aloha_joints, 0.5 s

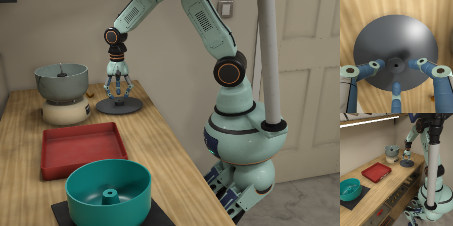R joints 32 16 110 8 45 0, 367 -232 58, 1 0 -100, 80 -60 1, 50, tips 0 -32 146, 29 17 146, -29 17 146. Torso joints 209. Base. Camera 568 1246 585, -26 -89 -38, -96 28 0
[0.552, 0.279, 1.924, 0.140, 0.780, 0.003, 0.35, 0.000, -0.032, 0.146, 0.029, 0.017, 0.146, -0.029, 0.017, 0.146, 0.209, 0.000, 0.000, 0.000]

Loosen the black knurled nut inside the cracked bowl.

[0.544, 0.123, 1.811, 0.161, 0.931, 0.955, 0.30, 0.000, -0.032, 0.147, 0.027, 0.016, 0.146, -0.027, 0.016, 0.146, 0.209, 0.000, 0.000, 0.000]
